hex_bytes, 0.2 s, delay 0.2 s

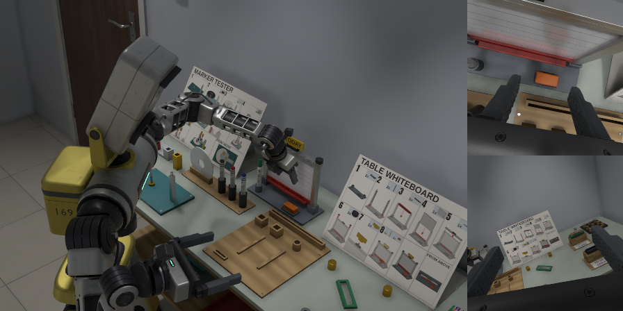R -8 830 890, 88 7 47, 46 10 -88, 110. L 199 1158 1638, 32 90 30, 68 0 -73, 60. Base. Camera 1310, 1 55 83, 100 -2 0

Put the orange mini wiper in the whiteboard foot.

80080080080080080000093A7955F7800800800749800800800
